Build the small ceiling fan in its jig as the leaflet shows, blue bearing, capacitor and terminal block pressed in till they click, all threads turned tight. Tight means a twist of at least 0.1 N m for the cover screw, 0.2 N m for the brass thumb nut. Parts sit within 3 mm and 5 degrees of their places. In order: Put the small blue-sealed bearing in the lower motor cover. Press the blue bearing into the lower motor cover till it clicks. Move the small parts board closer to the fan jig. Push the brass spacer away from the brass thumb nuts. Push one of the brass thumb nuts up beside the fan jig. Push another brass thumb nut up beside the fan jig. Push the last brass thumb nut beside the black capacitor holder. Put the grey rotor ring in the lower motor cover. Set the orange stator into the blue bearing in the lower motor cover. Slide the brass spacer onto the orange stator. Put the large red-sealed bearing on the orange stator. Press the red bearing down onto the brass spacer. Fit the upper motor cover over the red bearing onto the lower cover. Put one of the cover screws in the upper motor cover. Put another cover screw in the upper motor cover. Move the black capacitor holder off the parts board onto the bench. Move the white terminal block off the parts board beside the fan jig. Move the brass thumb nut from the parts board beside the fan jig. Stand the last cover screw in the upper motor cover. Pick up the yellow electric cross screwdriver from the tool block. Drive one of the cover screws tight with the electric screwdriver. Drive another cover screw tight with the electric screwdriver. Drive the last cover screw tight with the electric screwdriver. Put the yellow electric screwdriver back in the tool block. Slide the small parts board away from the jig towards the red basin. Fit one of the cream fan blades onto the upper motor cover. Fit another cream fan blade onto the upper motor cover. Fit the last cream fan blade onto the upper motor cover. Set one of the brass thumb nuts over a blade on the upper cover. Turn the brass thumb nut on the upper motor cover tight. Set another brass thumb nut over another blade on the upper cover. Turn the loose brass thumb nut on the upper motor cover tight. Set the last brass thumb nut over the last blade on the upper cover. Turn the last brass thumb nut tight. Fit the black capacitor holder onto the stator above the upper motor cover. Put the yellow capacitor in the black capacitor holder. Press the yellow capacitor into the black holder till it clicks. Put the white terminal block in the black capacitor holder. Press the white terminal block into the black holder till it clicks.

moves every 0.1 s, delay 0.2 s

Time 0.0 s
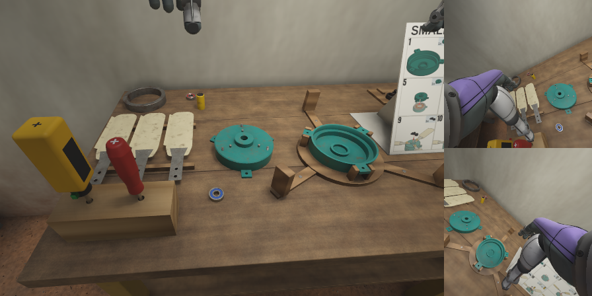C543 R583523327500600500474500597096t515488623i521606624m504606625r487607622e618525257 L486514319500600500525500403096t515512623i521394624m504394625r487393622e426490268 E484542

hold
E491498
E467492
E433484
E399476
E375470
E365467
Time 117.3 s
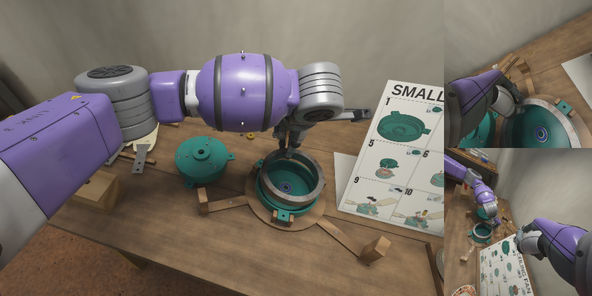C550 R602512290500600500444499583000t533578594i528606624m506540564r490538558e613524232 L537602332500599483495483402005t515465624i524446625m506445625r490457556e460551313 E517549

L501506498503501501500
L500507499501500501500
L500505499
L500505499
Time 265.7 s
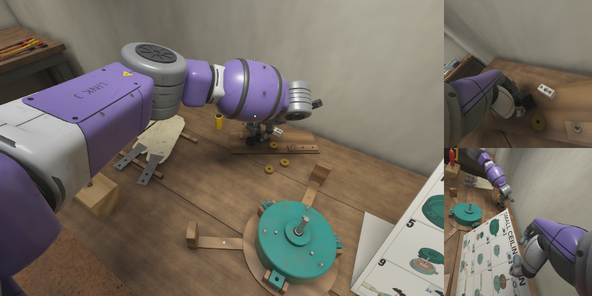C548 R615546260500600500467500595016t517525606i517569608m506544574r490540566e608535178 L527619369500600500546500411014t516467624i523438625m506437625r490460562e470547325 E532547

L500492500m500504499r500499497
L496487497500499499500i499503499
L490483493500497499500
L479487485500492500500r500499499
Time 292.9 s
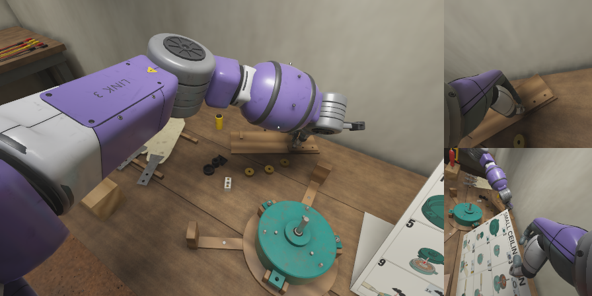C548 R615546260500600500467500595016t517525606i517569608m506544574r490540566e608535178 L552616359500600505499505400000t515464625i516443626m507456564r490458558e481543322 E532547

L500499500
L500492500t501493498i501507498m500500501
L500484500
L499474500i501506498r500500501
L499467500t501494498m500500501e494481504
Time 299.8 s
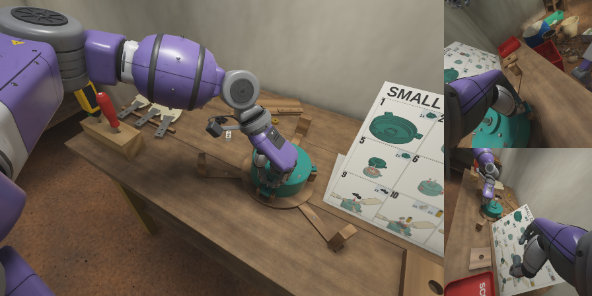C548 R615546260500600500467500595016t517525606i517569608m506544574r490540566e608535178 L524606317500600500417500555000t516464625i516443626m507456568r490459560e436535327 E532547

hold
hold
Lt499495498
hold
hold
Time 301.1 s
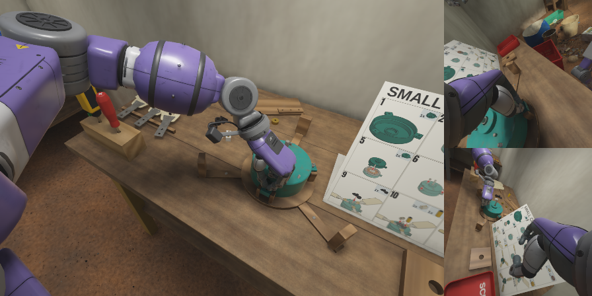C548 R615546260500600500468500595016t517525606i517569608m506544574r490540566e608535178 L524609317500600500416500555000t515460624i517447624m507456568r490459560e436537327 E532547

Lt500498500i499500500
Lt500497499i500505499m500500499r500500499
Lm501500497r500500497
Lt500497499i501505499
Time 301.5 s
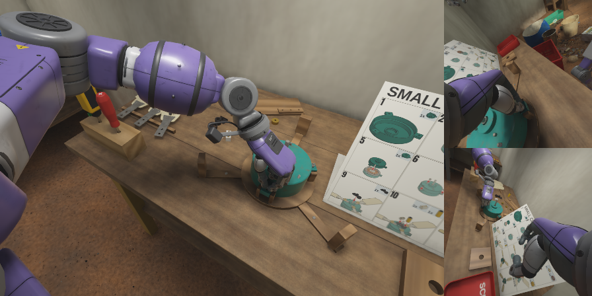C548 R615546260500600500467500595016t517525606i517569608m506544574r490540566e608535178 L524609317500600500416500555000t516459625i516444625m506457574r490460566e436537327 E532547

Lt500497499m500500497r500500497
L500497500m500500497r500499498
L500493501
L500487501t500501500i500499500m500500501r500500501
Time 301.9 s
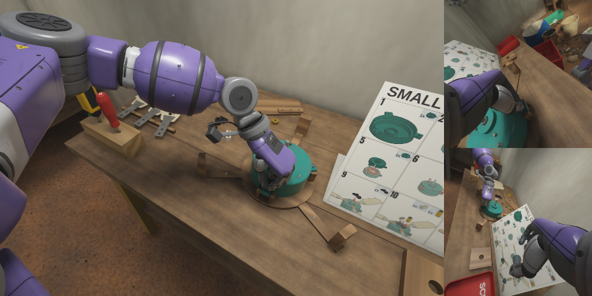C548 R615546260500600500467500595016t517525606i517569608m506544574r490540566e608535178 L524609317500600500416500555000t516457624i517448625m507457571r490460563e436537327 E532547

L500482500t500507500i499494500m500500504r500501503
L500480500t500511500i499491500m500500505r500501504
L500482500i499491500r500500503
L500489500
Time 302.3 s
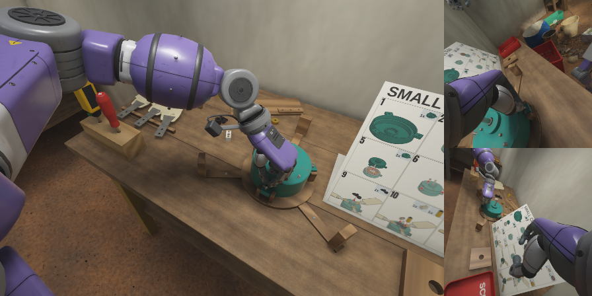C548 R615546260500600500467500595016t517525606i517569608m506544574r490540566e608535178 L524604317500600500416500555000t515460624i517446625m506457571r490460563e435535326 E532547

hold
L500500500
hold
hold
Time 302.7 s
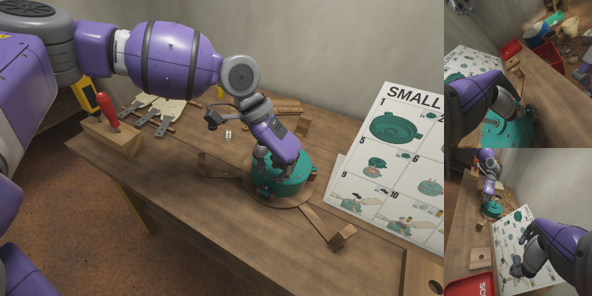C548 R615546260500600500467500595016t517525606i517569608m506544574r490540566e608535178 L523599317500600500416500555007t515469624i516437625m506457574r490460566e434533326 E532547

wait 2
L499502500500502497500t499502500i499498500
L498504500500506494500
L497506500501509491500t500502500
L496507501501512489500e491511497
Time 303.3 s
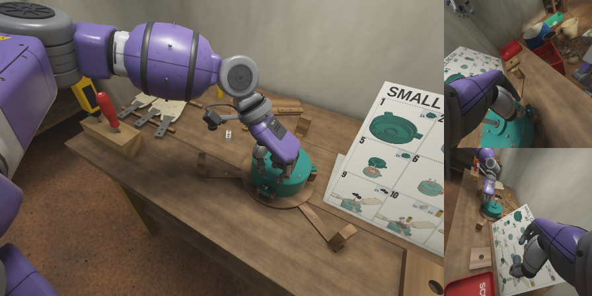C548 R615546260500600500467500595016t517525606i517569608m506544574r490540566e608535178 L523599317503600500418502557008t515470624i515436625m506457574r490460566e433534326 E532547

L495509501501513488500
L496509501501513488500
L497510501501510491500
L498512500501507494500
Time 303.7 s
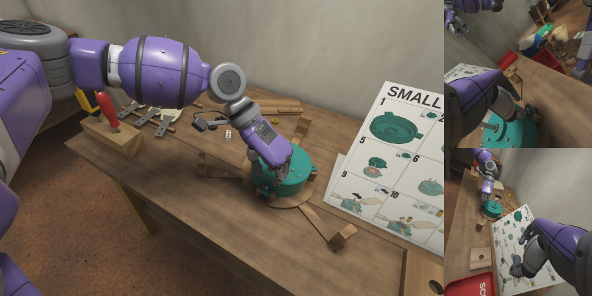C548 R615546260500600500468500595016t517525606i517569608m506544574r490540566e608535178 L522602317518598499430513570010t515471624i515436625m506457574r490460566e430538325 E532547

L500514500
L501515500
L501512501
L501508502
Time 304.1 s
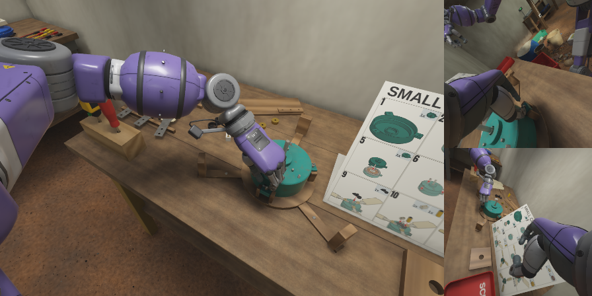C548 R615546260500600500468500595016t517525606i517569608m506544574r490540566e608535178 L522607317525597498437518575010t515471624i515436625m506457574r490460566e428544324 E532547

L501504501
hold
hold
hold
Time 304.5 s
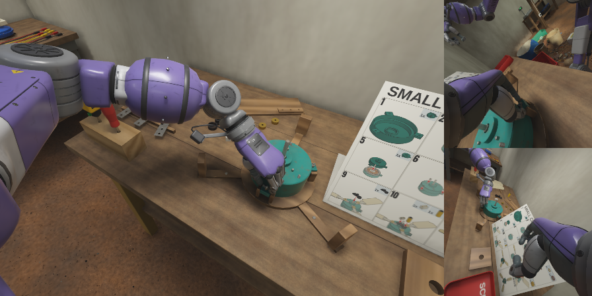C548 R615546260500600500467500595016t517525606i517569608m506544574r490540566e608535178 L523610318525597498437518575010t515471624i515436625m506457574r490460566e430546324 E532547

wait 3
L499501500
L498502500t499498500i500502500
Lt500495500i501505500
hold
Lt501501500i501505500
Li500505500
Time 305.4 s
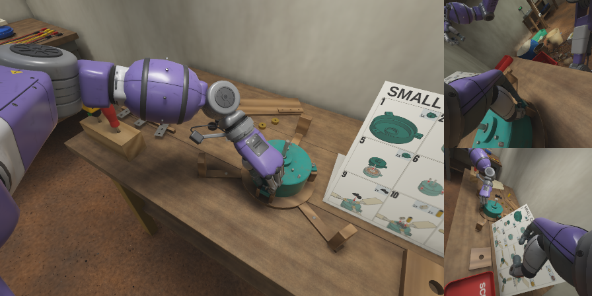C548 R615546260500600500467500595016t517525606i517569608m506544574r490540566e608535178 L522610318525597498437518575008t514470624i515437625m506457574r490460566e429546324 E532547

Li500505500
Li500505500
Lt500498500i500503499
Lt500495499i501504498m500500498r500500498
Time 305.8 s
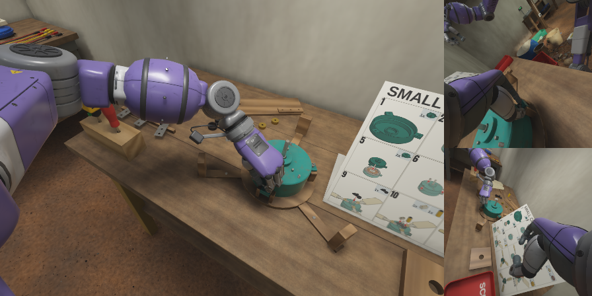C548 R615546260500600500467500595016t517525606i517569608m506544574r490540566e608535178 L522610318525597498437518575006t515471624i516442626m506457574r490460566e429546324 E532547

Li501504498m500500497r500500497
Lt501494499i501504499m500500497
Lt500495499m500500497r500500497
Lm500500497r500499498
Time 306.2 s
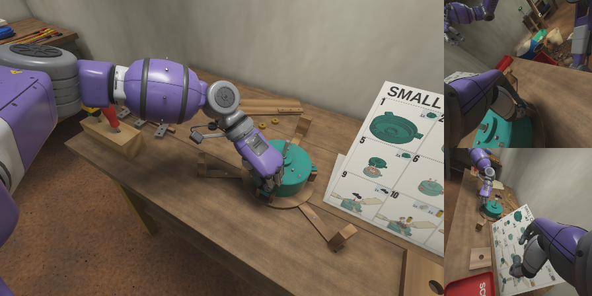C548 R615546260500600500467500595016t517525606i517569608m506544574r490540566e608535178 L522610318525597498437518575004t515470624i516446625m506456572r490460564e429546324 E532547

Lr500499498
hold
hold
hold
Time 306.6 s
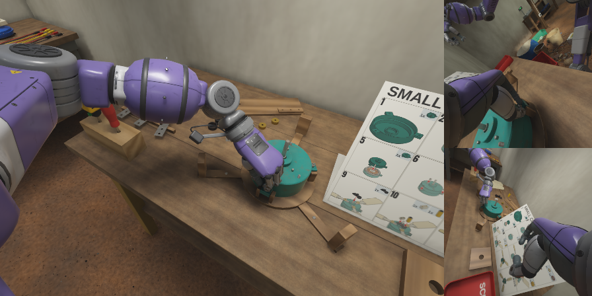C548 R615546260500600500467500595016t517525606i517569608m506544574r490540566e608535178 L522610318525597498437518575003t515470624i517446625m507456568r490459561e429546324 E532547

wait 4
Lt500497500i500499500m500500501r500500501
Lt500501500i499492501m500500502r500501503
Lt500505500i498486500r500501505
Lt500506500i498486500m500500502
Lt500507500i499490500m500500502
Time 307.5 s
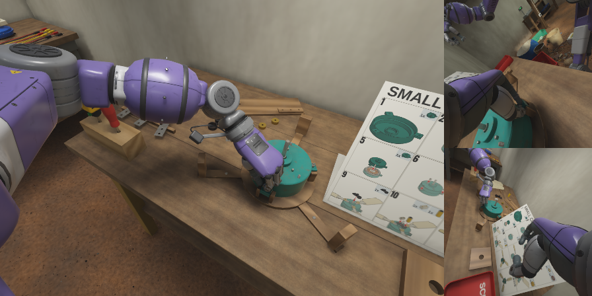C548 R615546260500600500467500595016t517525606i517569608m506544574r490540566e608535178 L522610318525597498437518575004t515469624i517445625m507456569r490459562e429546324 E532547

Lt500506500i500496500m500500502
Li500499500m500500502
Lt500500501m500500502
L501499500t500499500
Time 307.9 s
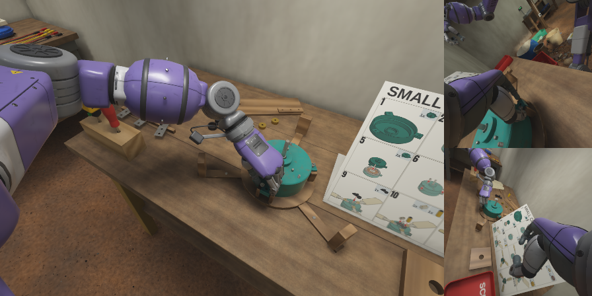C548 R615546260500600500467500595016t517525606i517569608m506544574r490540566e608535178 L522611318525597498437518575017t515476624i515431625m507456572r490460566e429546324 E532547

L501498500500499501500t500498500
L501498500502497502500
L501498499503495503500
L502499499504493505500
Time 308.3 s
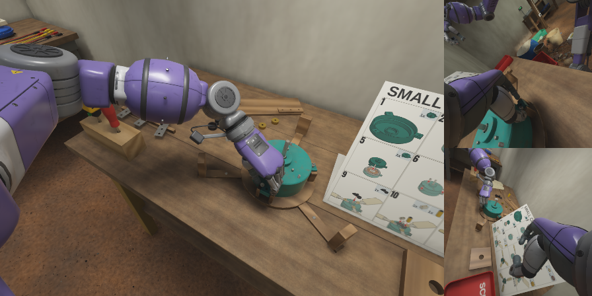C548 R615546260500600500467500595016t517525606i517569608m506544574r490540566e608535178 L522610318525597499436517575017t515476624i515431625m507457574r490460566e429546324 E532547

L502499499505492505500e503485503
L502499499505493505500
L502499499504494504500
hold
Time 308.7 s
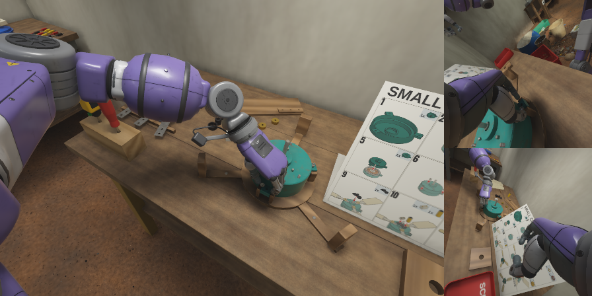C548 R615546260500600500467500595016t517525606i517569608m506544574r490540566e608535178 L523610318519598506429509570017t515476624i515431625m507457574r490460566e430541325 E532547

hold
hold
hold
hold
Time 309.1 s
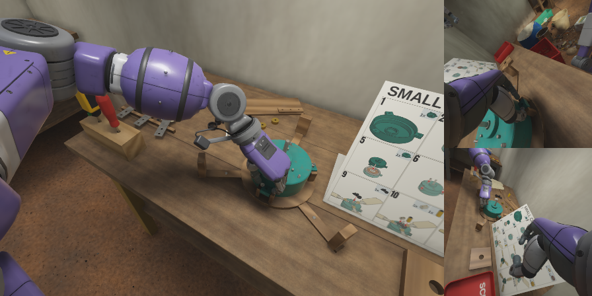C548 R615545260500600500467500595016t517525606i517569608m506544574r490540566e608535178 L523609318515598510425504566017t515475624i515431625m507457574r490460566e431539325 E532547

hold
hold
hold
hold
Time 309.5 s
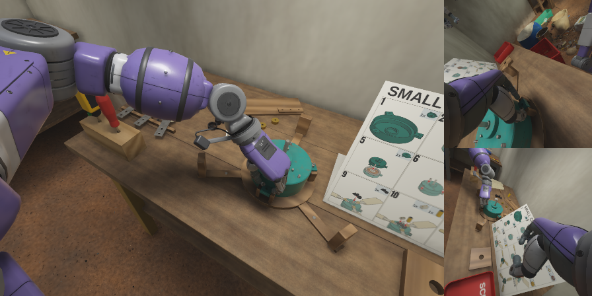C548 R615545260500600500467500595016t517525606i517569608m506544574r490540566e608535178 L523609318515598510425504566017t515475624i515431625m507457574r490460566e431539325 E532547

L501499499
L501498498
L502498498
L502499498
L502500498
